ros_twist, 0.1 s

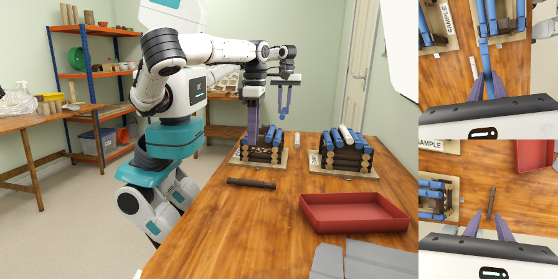R 389 -207 159, 0 0 -100, -3 -100 0, 40. L 469 262 161, -1 -1 -100, -100 3 1, 23. Base. Camera 489 -1011 404, -28 92 -29, 96 28 -2

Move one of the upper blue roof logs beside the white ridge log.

right_twist: {linear: {x: 0.000, y: 0.000, z: 0.000}, angular: {x: 0.00, y: 0.00, z: 0.00}}
right_gripper: {position: 0.040}
left_twist: {linear: {x: 0.067, y: 0.133, z: -0.167}, angular: {x: 0.00, y: 0.00, z: 0.00}}
left_gripper: {position: 0.017}
cmd_vel: {linear: {x: 0.000, y: 0.000}, angular: {z: 0.00}}
